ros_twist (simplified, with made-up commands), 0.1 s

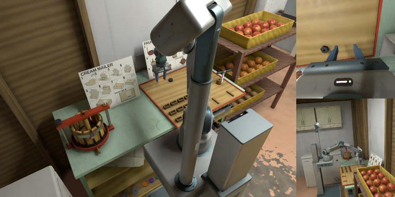R 659 -187 87, 0 0 -100, 7 100 0, 49. Base. Camera -379 450 1005, 66 -33 -67, -49 -87 -5

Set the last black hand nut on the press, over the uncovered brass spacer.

twist: {linear: {x: 0.057, y: -0.238, z: -0.072}, angular: {x: -0.02, y: -0.01, z: 0.34}}
gripper: {position: 0.049}
cmd_vel: {linear: {x: 0.000, y: 0.000}, angular: {z: 0.00}}
